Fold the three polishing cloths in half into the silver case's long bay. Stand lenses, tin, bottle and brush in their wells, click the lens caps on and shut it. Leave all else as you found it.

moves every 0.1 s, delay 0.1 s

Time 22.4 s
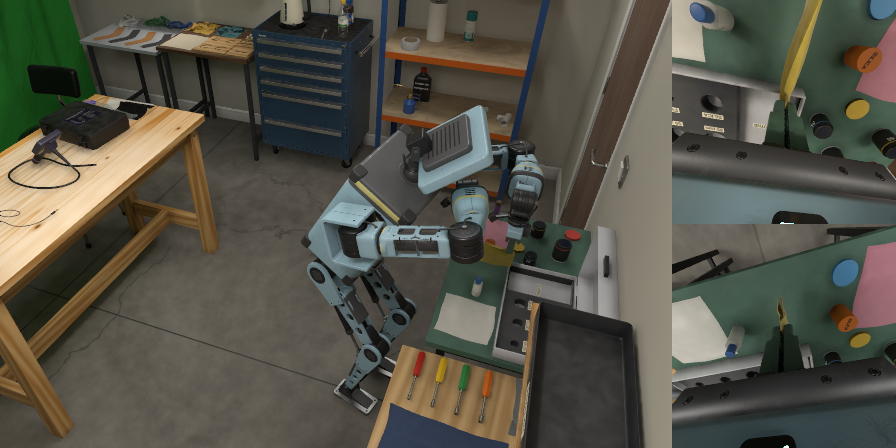C539 R621812607516599494536500593002e595750536 L652813594500600500537500593002e671762669

hold
R506499495 L506499495500499500500
R513498490 L513497491500499499500
R517497487 L516497487
R517497486499500499500 L517497485
R518496484 L518497484499500499500
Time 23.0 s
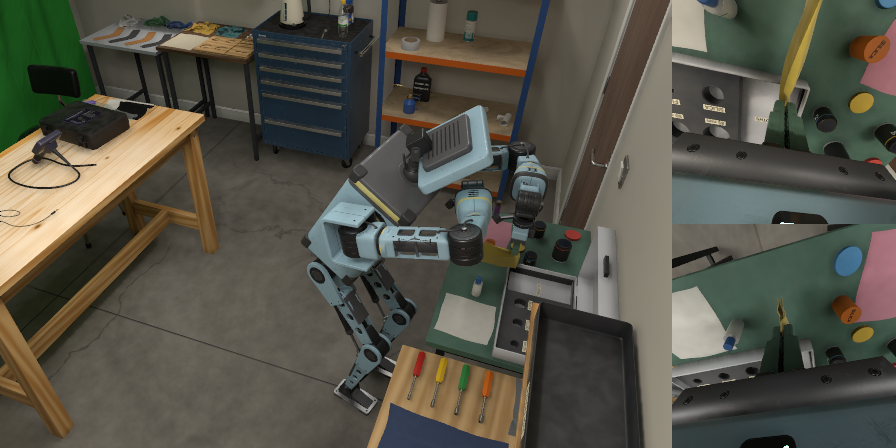C539 R625811604516599494536500593002e594751534 L657812591501600500536500593002e671762667

R519497482499499498500 L519496483
R520497481 L520497482499499499500
R520498480 L520498480
R520498479500500499500 L520498479500499498500
R521499478e494500489 L520499478e496495479
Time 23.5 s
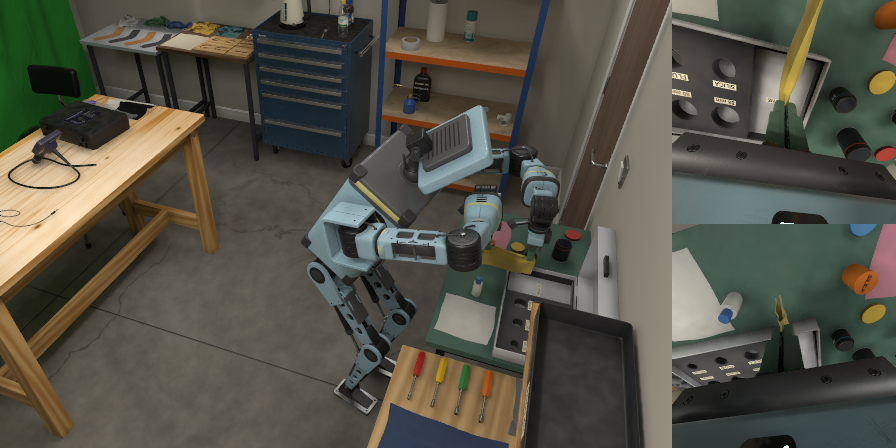C539 R635809594518598493536500593002e592751529 L667810582502600499536500593002e670762659

R520500476499499498500e495499491 L519500476
R519500474e494500489 L519500474499500499500
R519500470 L518500470
R518501469500500499500 L517501468499500498500
R516502469 L516502469
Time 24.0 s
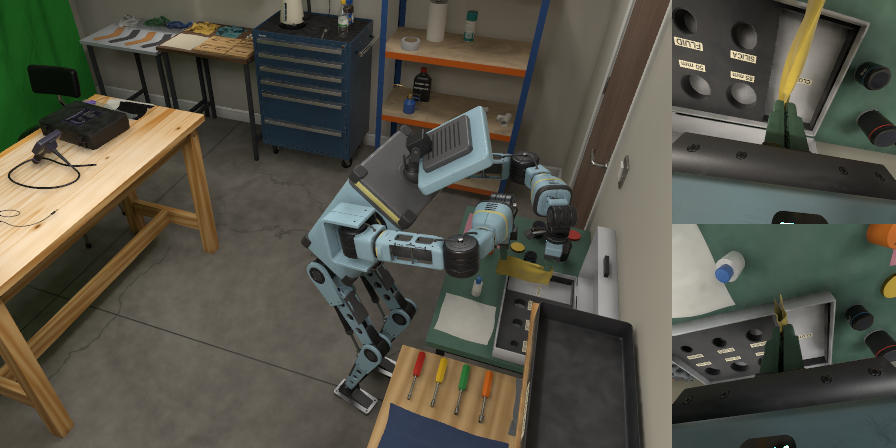C539 R646809580520598492535500594002e589752523 L678810568504600499535500594002e668761645

R515502472499500498500 L514502472499500498500
R513502477 L512502477
R511502482 L511503482
R509505489 L509505488499500499500
R507509494 L507509493
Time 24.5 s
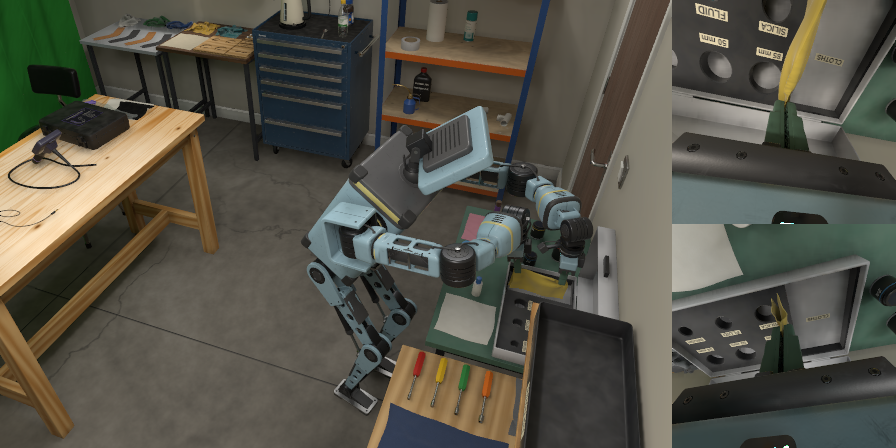C539 R653810567522597492535500594002e587755517 L685811555506600498535500594002e661762630

R506515497 L506515497
R504518499e501507500 L504518499
R502513500 L502513500
R501504501500500499500
hold
